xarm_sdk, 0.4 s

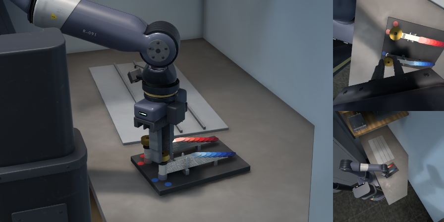R -46 -253 856, 0 0 -100, 60 -80 0, 25. Base. Camera -954 25 1402, 86 -27 -43, -31 -95 -1
arm.set_servo_cartesian([-46.2, -252.8, 855.8, -179.9, 0.2, 36.8])
arm.set_gripper_position(195)
base.move(0.0, 0.0, 0.0)

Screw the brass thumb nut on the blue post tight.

arm.set_servo_cartesian([-46.6, -253.6, 855.7, -179.9, 0.1, 3.3])
arm.set_gripper_position(3)
base.move(0.1, 0.0, 0.0)
